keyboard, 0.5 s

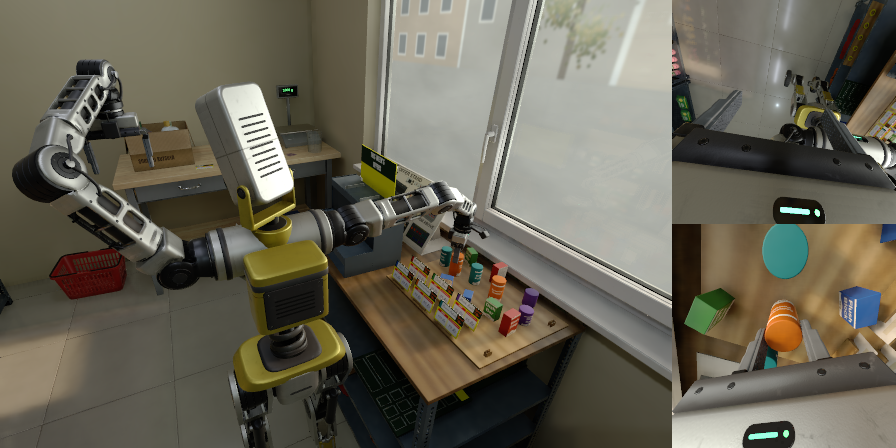R 477 785 1177, 0 100 0, -50 0 -87, 45. L -528 290 847, 0 100 0, 91 0 42, 110. Base. Camera 874, 0 48 88, 100 0 0

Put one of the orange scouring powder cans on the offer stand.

R> r41 q6 x12
